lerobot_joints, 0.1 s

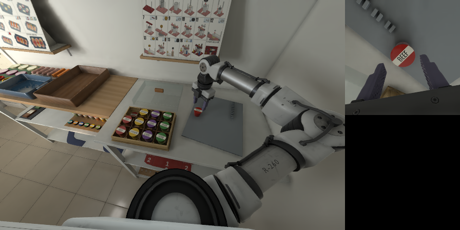R joints 67 103 -87 105 103 -90 91, 715 -116 92, 0 0 -100, -79 -61 0, 58. Torso joints 607. Base. Camera 248 5 535, 65 4 -76, 6 -100 0
{"j1.pos": 67.1, "j2.pos": 102.8, "j3.pos": -86.8, "j4.pos": 104.7, "j5.pos": 103.0, "j6.pos": -89.7, "j7.pos": 90.5, "grip.pos": 53, "t1.pos": 606.6, "forward.pos": 0.0, "left.pos": 0.0, "turn_left.pos": 0.0}

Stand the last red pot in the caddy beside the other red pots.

{"j1.pos": 67.1, "j2.pos": 102.4, "j3.pos": -87.4, "j4.pos": 104.9, "j5.pos": 102.4, "j6.pos": -89.3, "j7.pos": 90.7, "grip.pos": 53, "t1.pos": 606.5, "forward.pos": 0.0, "left.pos": 0.0, "turn_left.pos": 0.0}
